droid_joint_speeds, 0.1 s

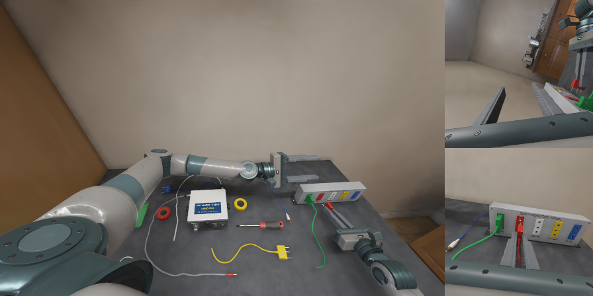R joints 12 35 -28 104 -140 23 -4, 685 -186 58, 81 51 -30, 54 -84 0, 11. L joints 59 36 -81 106 -52 -12 -129, 674 -61 271, 52 -85 5, -35 -26 -90, 68. Torso joints 805. Base. Head 29 38. Camera 131 41 694, 69 38 -61, 48 -87 0

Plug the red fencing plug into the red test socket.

[0.08, -0.09, -0.07, -0.16, 0.02, -0.12, -0.07, 1.00, 0.00, 0.00, 0.01, 0.00, 0.00, 0.01, 0.00, 0.47, 0.000, 0.000, 0.000, 0.00, 0.00, 0.00]
